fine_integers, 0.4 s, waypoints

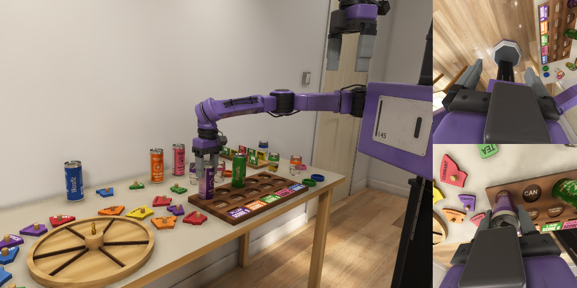R 650 -245 110, 0 -1 -100, -87 -50 0, 53. L 411 102 476, 0 0 -100, 0 -100 0, 94. Base. Camera 872 734 466, -24 -94 -25, -97 24 4
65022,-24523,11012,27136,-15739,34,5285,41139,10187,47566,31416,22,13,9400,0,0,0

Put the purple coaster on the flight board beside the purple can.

64948,-24557,11782,27144,-15739,54,6785,41139,10181,47566,31418,26,20,9400,-2,0,-2
